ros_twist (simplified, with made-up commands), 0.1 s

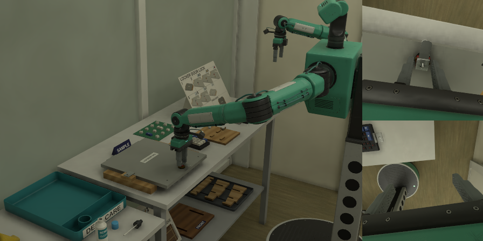R 434 -428 1187, 0 1 -100, 0 -100 -1, 110. L 551 574 935, 0 0 -100, 8 100 0, 33. Base. Camera -286 2186 1887, 43 -82 -38, -89 -46 0

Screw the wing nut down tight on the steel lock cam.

right_twist: {linear: {x: 0.000, y: 0.000, z: 0.000}, angular: {x: 0.00, y: 0.00, z: 0.00}}
right_gripper: {position: 0.110}
left_twist: {linear: {x: 0.002, y: -0.002, z: 0.030}, angular: {x: 0.00, y: 0.00, z: 0.00}}
left_gripper: {position: 0.038}
cmd_vel: {linear: {x: 0.000, y: 0.000}, angular: {z: 0.00}}
